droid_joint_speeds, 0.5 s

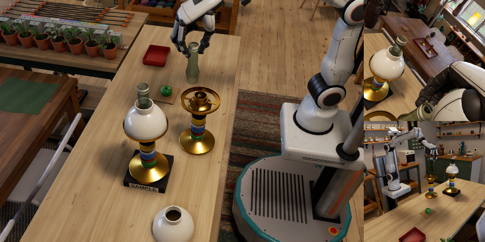R joints -15 -2 79 -18 79 -30, 578 177 436, -1 0 -100, 93 37 -1, 25, tips 21 43 176, 34 89 178, 9 90 177, -15 60 80, -31 59 72. Torso joints 439. Base. Camera 459 1119 1052, 11 -70 -71, -98 -18 2

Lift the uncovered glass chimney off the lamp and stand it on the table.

[0.26, 0.44, -0.32, 0.17, -0.12, -0.19, 0.92, 0.000, 0.000, 0.000, 0.000, 0.000, 0.000, 0.000, 0.000, 0.000, 0.000, 0.000, 0.000, 0.000, 0.000, 0.000, 0.000, 0.000, 0.000, 0.000]
